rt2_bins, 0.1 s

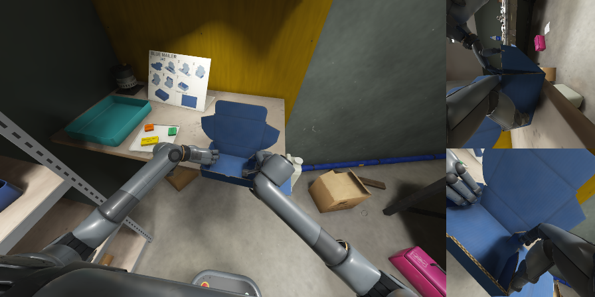R 531 -77 899, 10 1 -99, 99 7 10, 89, tips 17 -7 124, 28 96 126, 6 100 125, -17 101 121. L 584 137 881, 72 -17 -67, 17 98 -6, 17, tips 17 -29 124, 25 -63 124, 6 -63 125, -14 -64 121. Base. Head 8 48. Camera 128 11 1457, 66 9 -74, 14 -99 0

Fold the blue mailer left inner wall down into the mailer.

0 130 137 128 128 128 128 10 128 128 128 128 129 128 128 128 128 128 128 128 128 128 128 128 128 128 215 128 128 128 128 128 128 128 128 128 128 128 128 128 128 128 128 128
